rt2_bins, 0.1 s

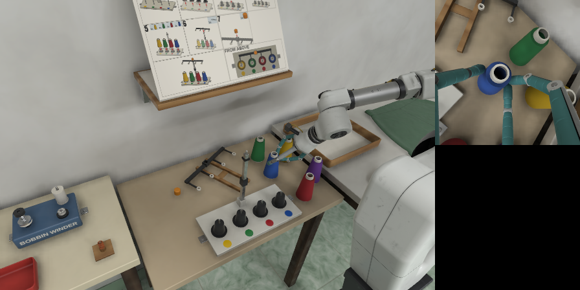R 528 -189 82, 55 14 -82, 26 -97 0, 29, tips 0 -47 200, 6 4 200, -6 4 199. Camera -61 409 787, 68 -38 -63, -48 -88 2

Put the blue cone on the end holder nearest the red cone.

0 128 128 130 128 128 128 212 128 135 127 122 124 125 136 124 124
